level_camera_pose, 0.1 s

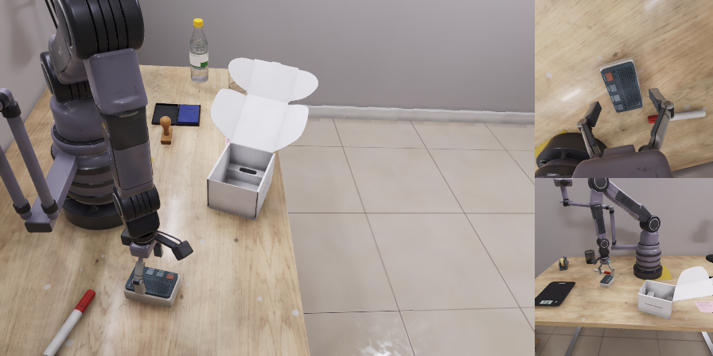R -167 673 447, 0 100 0, -18 0 -98, 75. Camera 1626, 6 68 74, 100 -9 0
R458668362500600500482500402075

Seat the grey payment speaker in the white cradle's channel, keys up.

R458670362
